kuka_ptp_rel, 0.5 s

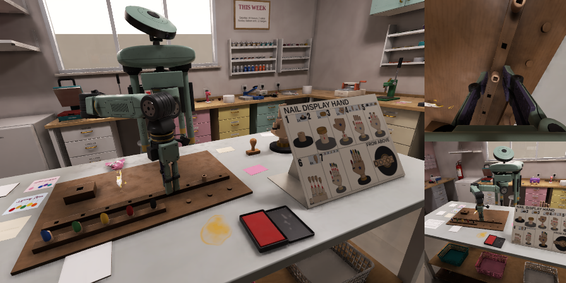R joints 60 101 -86 99 -78 94 -69, 722 -84 51, -4 -1 -100, 94 33 -4, 30. Torso joints 610. Base. Camera 1282 -126 378, -89 31 -34, 34 94 -6

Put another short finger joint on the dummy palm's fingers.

PTP_REL {A1 -0.07, A2 -0.19, A3 -0.24, A4 0.11, A5 -0.19, A6 -0.22, A7 0.11}
GRIP(0.5)
